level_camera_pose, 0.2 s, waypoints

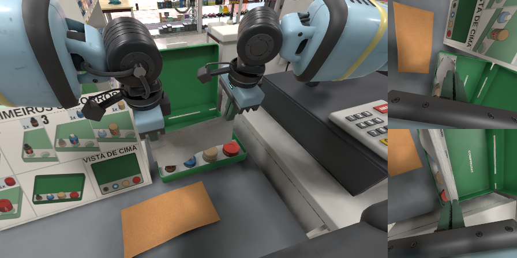R 96 293 347, -6 98 18, -31 -19 93, 3. L -98 294 274, -6 98 17, -32 -18 93, 2. Base. Head -15 45. Camera 1299, 0 71 71, 100 0 0
R524573337494598518469481593003 L475573318494598517468482593002 B500500500 E500500

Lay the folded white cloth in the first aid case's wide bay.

R525574348492597524469475592000 L476574329492597524468475591001
